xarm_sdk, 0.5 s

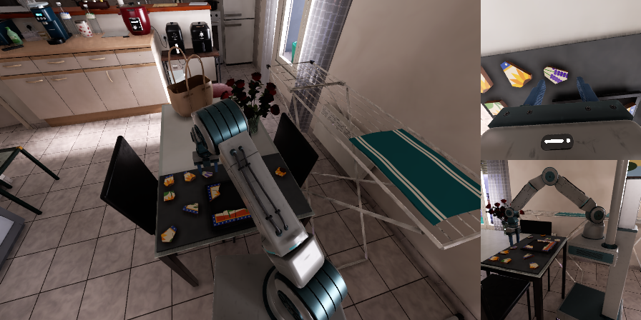R 565 279 807, 0 0 -100, 17 -99 0, 63. Base. Camera 3 147 1490, 68 -3 -74, -4 -100 0
arm.set_servo_cartesian([565.4, 279.5, 807.0, -179.8, 0.2, 9.9])
arm.set_gripper_position(485)
base.move(0.0, 0.0, 0.0)

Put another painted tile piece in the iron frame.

arm.set_servo_cartesian([570.9, 290.4, 800.8, -179.8, 0.2, 9.4])
